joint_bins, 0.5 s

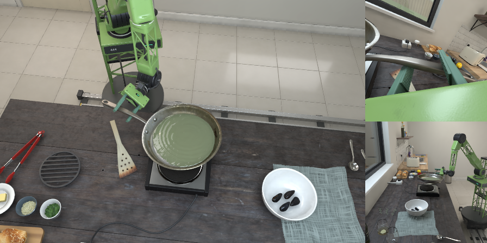R joints -9 40 136 -133 87 -39, 802 -60 216, 79 -62 0, -50 -64 59, 58. Torso joints 670. Base. Camera 1562 4 1255, -54 14 -83, 22 98 3

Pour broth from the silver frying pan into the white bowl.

128 125 128 128 126 128 133 128 128 128 128
